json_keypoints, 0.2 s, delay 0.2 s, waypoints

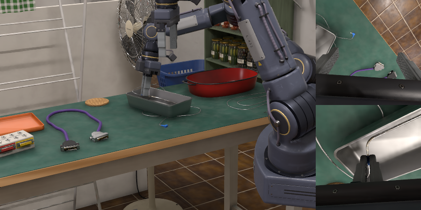R 621 -294 47, 13 23 -97, -66 74 9, 5. L 446 -13 275, 0 0 -100, 0 100 0, 110. Camera 20 1460 596, 29 -91 -31, -96 -29 -3
{"right": {"points": [606.1, -321.0, 162.5, 629.5, -303.0, 45.5, 612.8, -284.3, 47.7]}, "left": {"points": [446.0, -12.9, 395.3, 445.8, 52.3, 275.4, 445.8, -77.7, 275.2]}}

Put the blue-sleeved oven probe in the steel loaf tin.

{"right": {"points": [605.9, -321.2, 144.4, 627.7, -301.4, 27.7, 614.4, -286.2, 29.5]}, "left": {"points": [445.7, -12.9, 395.6, 445.6, 52.2, 275.6, 445.5, -77.8, 275.5]}}
